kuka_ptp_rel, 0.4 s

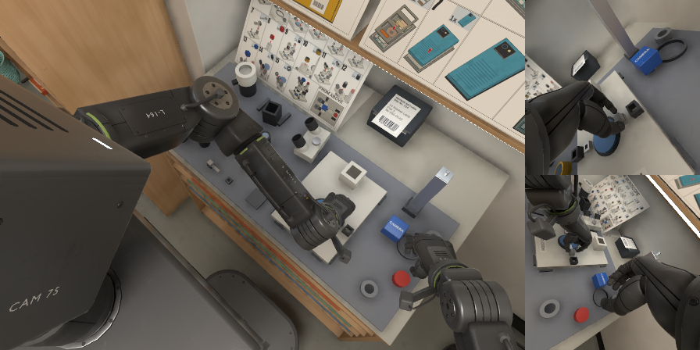R joints 14 66 -36 122 58 -50 4, 422 -232 169, 0 0 -100, 76 65 0, 23, tips 12 22 104, 18 58 105, 3 58 105, -10 58 102, -23 60 92. L joints 60 6 -111 91 19 -79 108, 431 -66 54, 3 1 -100, -100 -1 -3, 10, tips 14 -24 105, 13 -54 106, 5 -38 53, -9 -36 47, -18 -35 43. Torso joints 847. Base. Camera 144 -141 883, 28 32 -91, 68 -73 -5

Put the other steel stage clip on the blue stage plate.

R: PTP_REL {A1 0.02, A2 -0.03, A3 0.00, A4 0.03, A5 -0.06, A6 -0.06, A7 0.05}
R: GRIP(23.8)
L: PTP_REL {A1 7.71, A2 3.62, A3 -7.24, A4 11.26, A5 3.51, A6 -2.26, A7 7.93}
L: GRIP(21.7)
L: SET_thumb({thumb_x -1.0, thumb_y 2.6, thumb_z 0.0})
L: SET_index({index_x -1.0, index_y -4.1, index_z 0.0})
L: SET_middle({middle_x 0.0, middle_y 0.9, middle_z 4.6})
L: SET_ring({ring_x 0.0, ring_y 2.1, ring_z 4.3})
L: SET_little({little_x 1.0, little_y 2.3, little_z 3.4})
